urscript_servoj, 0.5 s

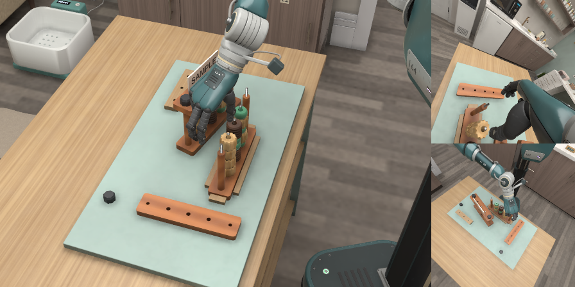R joints 102 51 -113 120 62 -46 49, 505 -79 216, -1 0 -100, 85 53 -1, 76, tips 15 1 124, 23 92 125, 7 93 125, -10 40 66, -21 39 60. Torso joints 759. Base. Camera 671 771 1064, -13 -68 -72, -98 20 0
servoj([1.7845, 0.8949, -1.9804, 2.0897, 1.0768, -0.8095, 0.8589])
rq_move(52)
set_thumb([0.015, 0.001, 0.124])
set_index([0.023, 0.092, 0.125])
set_middle([0.007, 0.093, 0.125])
set_ring([-0.010, 0.040, 0.066])
set_little([-0.021, 0.039, 0.060])
set_torso([0.759])
set_base([0.000, 0.000, 0.0000])

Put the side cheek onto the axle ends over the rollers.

servoj([1.7406, 0.7021, -1.9599, 1.7978, 1.5122, -0.6296, 0.1891])
set_index([0.023, 0.093, 0.125])
set_torso([0.760])
